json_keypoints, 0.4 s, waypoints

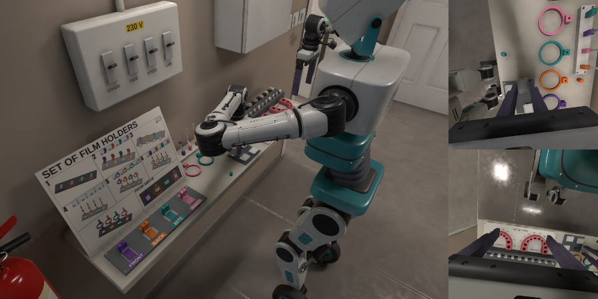R 290 -201 222, 0 0 -100, 0 100 0, 128. L 392 156 45, 0 0 -100, 100 7 0, 30. Base. Camera -111 930 795, 45 -63 -63, -81 -59 2
{"right": {"points": [289.9, -201.2, 342.3, 289.9, -275.0, 222.1, 289.8, -127.0, 222.4]}, "left": {"points": [392.2, 156.8, 164.9, 417.6, 158.3, 44.9, 367.2, 154.7, 44.8]}, "base": [0.0, 0.0, 0.000]}

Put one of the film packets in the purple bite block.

{"right": {"points": [289.6, -200.3, 342.4, 289.6, -274.2, 222.4, 289.6, -126.3, 222.5]}, "left": {"points": [333.7, 289.9, 171.3, 354.6, 300.4, 51.2, 312.0, 279.3, 51.4]}, "base": [-0.2, 0.0, 0.000]}
